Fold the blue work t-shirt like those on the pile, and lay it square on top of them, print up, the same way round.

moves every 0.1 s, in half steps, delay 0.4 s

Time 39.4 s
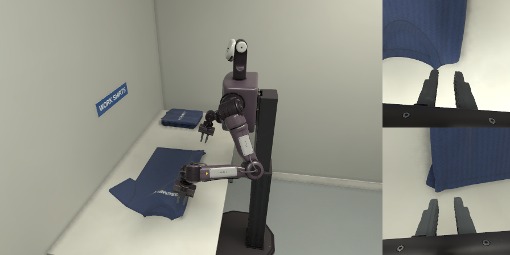C528 R513755669476597506405476522022e609696633 L477755514477597505595524479021e566699509

hold
R502500501 L502498501
hold
R492500503499500497528 L492498503500500500528e488498488
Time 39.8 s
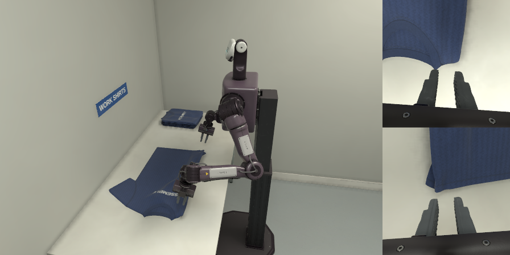C528 R513755669476597506406475522022e609696633 L477755514477597506595524479021e566699509

R478500505 L478498505499500497500e468492468
R463500510499500497500 L463500510e449486451
R453502512500500496500 L452500514498500495500e433482444
R446502513499500493500 L447502516499500493500e417478446
R441502515499500493500 L440500517499500493500e407474452
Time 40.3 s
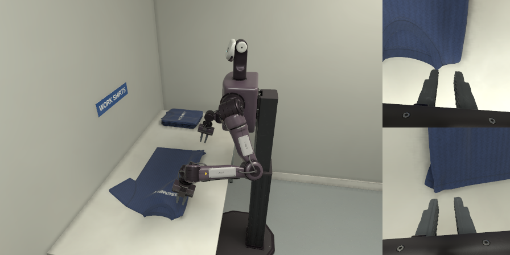C528 R511755670477597505405476522022e608697633 L476755514477597506595524479021e565699508

R436504515499500493500 L437502518499500493500e400472464
R434506516497500492500 L435504519499500493500e399472477
R429506517497500492500 L432506520499500493500e398474492
R426506518499500493500 L428506518499500493500e398476507
